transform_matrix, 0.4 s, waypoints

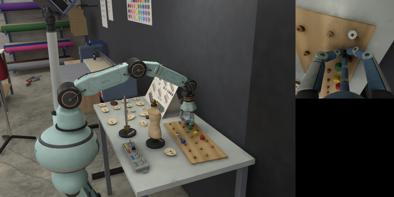R 675 -24 26, 0 0 -100, 90 -44 0, 12, tips 0 -12 146, 12 7 146, -14 8 146. Base. Camera -75 -1384 782, 32 88 -35, 93 -35 -5
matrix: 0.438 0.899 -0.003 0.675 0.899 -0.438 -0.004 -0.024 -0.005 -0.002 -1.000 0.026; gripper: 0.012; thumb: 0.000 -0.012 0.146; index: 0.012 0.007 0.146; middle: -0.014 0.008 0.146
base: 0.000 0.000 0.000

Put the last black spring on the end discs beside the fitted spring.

matrix: 0.435 0.901 -0.007 0.674 0.901 -0.435 0.000 -0.024 -0.003 -0.006 -1.000 0.043; gripper: 0.000; thumb: 0.000 0.000 0.140; index: -0.003 -0.001 0.137; middle: 0.001 -0.001 0.137
